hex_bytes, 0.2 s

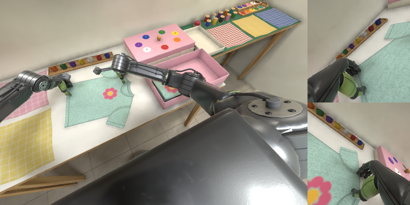R -179 550 476, -1 100 1, -29 -1 96, 44, tips 15 17 125, 21 77 126, 4 76 125, -12 77 122, -27 79 109. L -458 550 391, 0 100 -1, 29 0 -96, 44, tips 15 -17 124, 21 -76 125, 4 -77 125, -12 -77 122, -28 -79 109. Base. Head -27 60. Camera 570, 0 87 49, 100 0 0

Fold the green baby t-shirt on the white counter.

7FF7FB8168008008008B280080080080080080080080080080080080080080080080080581B800800800885800800800800800800800800800800800800800800800800800800800800
